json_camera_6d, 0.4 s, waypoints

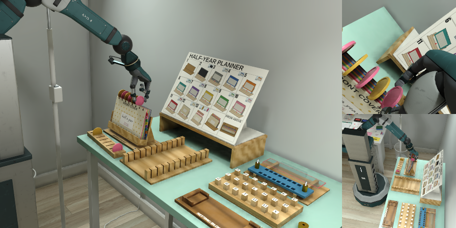R -127 -63 1376, -9 99 12, 74 -2 67, 24, tips 15 19 124, 15 72 125, 6 44 63. Base. Camera 603, 5 -94 -34
{"arm": {"position": [-0.127, -0.063, 1.376], "rotation": [-0.663, -0.149, 0.733, 0.743, -0.019, 0.669], "gripper": 0.024, "thumb": [0.015, 0.019, 0.124], "index": [0.015, 0.072, 0.125], "middle": [0.006, 0.044, 0.063]}, "base": [0.000, 0.000, 0.000]}

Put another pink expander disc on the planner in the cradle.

{"arm": {"position": [-0.127, -0.059, 1.377], "rotation": [-0.661, -0.145, 0.736, 0.746, -0.025, 0.666], "gripper": 0.028, "thumb": [0.015, 0.015, 0.124], "index": [0.015, 0.076, 0.125], "middle": [0.006, 0.044, 0.063]}, "base": [0.001, 0.000, 0.000]}
